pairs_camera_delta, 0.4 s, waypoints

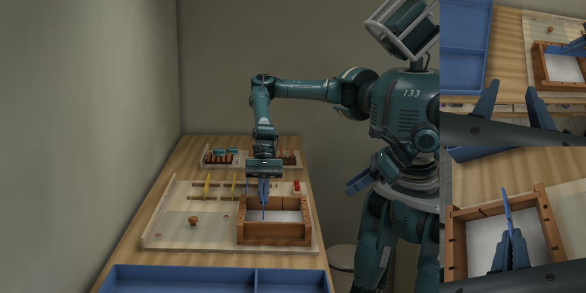R 129 156 1618, -4 93 -37, -100 -1 9, 3. L 322 100 1341, -73 58 37, 26 -27 93, 40. Base. Camera 702, -2 -96 -27

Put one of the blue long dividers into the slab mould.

R: position x=+0 y=+7 z=+2 rotation rx=+0.0 ry=+0.1 rz=-0.5 grip=-3 | base forward=+0 left=+0 turn_left=+0.0
